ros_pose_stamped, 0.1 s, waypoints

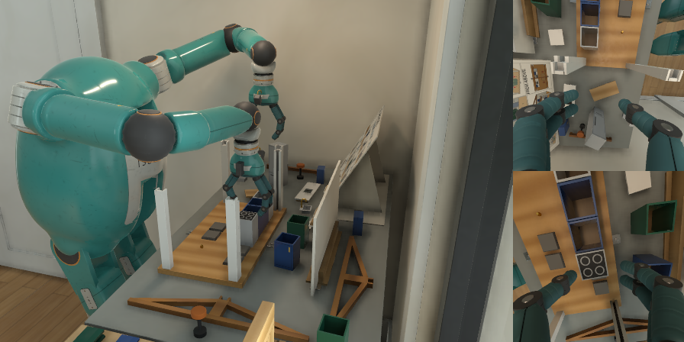R 423 -20 108, 1 2 -100, 99 -13 1, 61, tips 0 -40 145, 12 39 147, -12 39 147. L 381 250 225, 0 0 -100, -100 -1 0, 58, tips 0 38 146, 12 -36 146, -12 -37 147. Base. Camera 759 -970 584, -29 89 -35, 95 31 -1
right_pose: {position: {x: 0.4228, y: -0.0196, z: 0.1075}, orientation: {x: -0.751, y: -0.660, z: -0.011, w: 0.004}}
right_gripper: {position: 0.0615}
right_thumb: {thumb_x: 0.0000, thumb_y: -0.0399, thumb_z: 0.1452}
right_index: {index_x: 0.0115, index_y: 0.0388, index_z: 0.1466}
right_middle: {middle_x: -0.0115, middle_y: 0.0386, middle_z: 0.1465}
left_pose: {position: {x: 0.3810, y: 0.2505, z: 0.2253}, orientation: {x: 0.712, y: -0.702, z: 0.000, w: 0.000}}
left_gripper: {position: 0.0576}
left_thumb: {thumb_x: 0.0000, thumb_y: 0.0378, thumb_z: 0.1457}
left_index: {index_x: 0.0115, index_y: -0.0364, index_z: 0.1463}
left_middle: {middle_x: -0.0115, middle_y: -0.0374, middle_z: 0.1469}
base: {forward: 0.0000, left: 0.0000, turn_left: 0.000}

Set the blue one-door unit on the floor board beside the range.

right_pose: {position: {x: 0.4606, y: -0.0389, z: 0.1175}, orientation: {x: -0.898, y: -0.436, z: -0.061, w: 0.026}}
right_gripper: {position: 0.0616}
right_thumb: {thumb_x: 0.0000, thumb_y: -0.0402, thumb_z: 0.1453}
right_index: {index_x: 0.0115, index_y: 0.0392, index_z: 0.1466}
right_middle: {middle_x: -0.0115, middle_y: 0.0395, middle_z: 0.1466}
left_pose: {position: {x: 0.3807, y: 0.2506, z: 0.2255}, orientation: {x: 0.712, y: -0.702, z: 0.000, w: 0.000}}
left_gripper: {position: 0.0567}
left_thumb: {thumb_x: 0.0000, thumb_y: 0.0374, thumb_z: 0.1448}
left_index: {index_x: 0.0115, index_y: -0.0368, index_z: 0.1464}
left_middle: {middle_x: -0.0115, middle_y: -0.0371, middle_z: 0.1465}
base: {forward: 0.0002, left: -0.0006, turn_left: 0.000}
